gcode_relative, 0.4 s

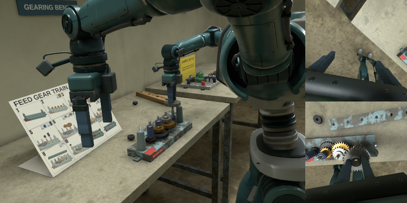R 375 -230 161, 0 0 -100, -11 -99 0, 27. L 370 380 290, 0 0 -100, 19 -98 0, 110. Base. Camera 97 792 492, 32 -90 -30, -94 -32 -6

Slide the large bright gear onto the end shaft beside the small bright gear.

T1 G91 G1 X-0.9 Y1.2 Z-21.2 A-0.3 B0.4 C0.0 S0.3
